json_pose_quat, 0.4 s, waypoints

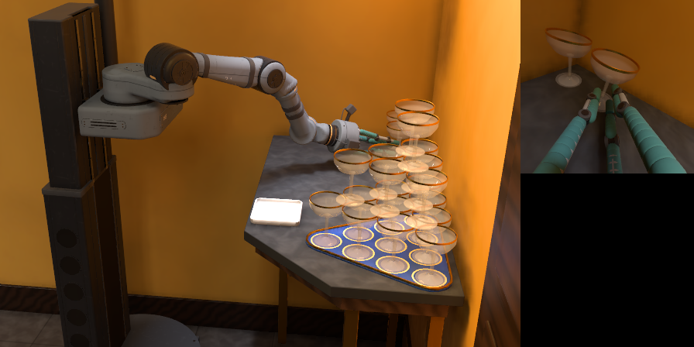R 752 351 46, 87 41 -27, 42 -35 83, 25. Base. Camera 672 -1604 801, -15 90 -40, 99 17 1
{"arm": {"position": [0.752, 0.351, 0.046], "rotation": [0.182, 0.588, 0.539, 0.575], "gripper": 0.025}, "base": [0.000, 0.000, 0.000]}

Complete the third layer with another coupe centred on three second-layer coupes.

{"arm": {"position": [0.777, 0.363, 0.036], "rotation": [0.182, 0.588, 0.540, 0.574]}}
